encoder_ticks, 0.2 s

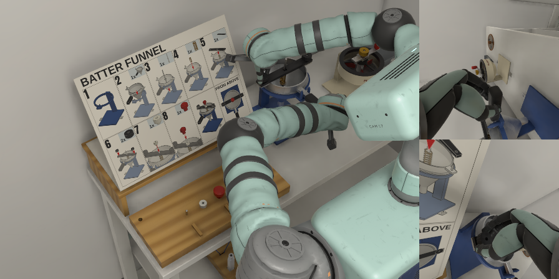R joints 90 41 -92 77 95 -102 144, 598 -192 220, 0 1 -100, 61 -79 -1, 24, tips 14 22 105, 21 58 106, 5 59 105. L joints 91 -5 -93 70 41 -51 37, 444 -269 186, 71 0 -71, 0 100 0, 18, tips 12 -24 104, 17 -54 105, 4 -55 105. Torso joints 329. Base. Camera -239 541 1230, 55 -37 -75, -57 -82 -1
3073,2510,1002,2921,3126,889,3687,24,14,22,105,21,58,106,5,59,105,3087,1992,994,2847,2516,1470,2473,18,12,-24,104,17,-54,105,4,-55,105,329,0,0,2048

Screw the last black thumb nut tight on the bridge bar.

3021,2604,1057,3034,2958,1079,3370,30,14,18,104,21,61,105,5,62,105,3088,1995,994,2849,2516,1470,2472,4,13,-48,95,17,-37,98,4,-47,101,329,0,0,2048
